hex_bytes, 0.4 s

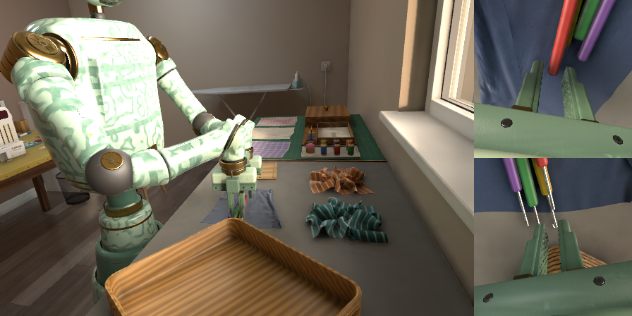R -32 404 728, -1 100 0, 99 1 -13, 14. L -8 425 879, 0 100 0, -99 0 13, 23. Base. Camera 454, -3 33 95, 100 8 0

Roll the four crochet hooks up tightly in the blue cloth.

800800800800800800E067FD7FF807800800800D12800800800
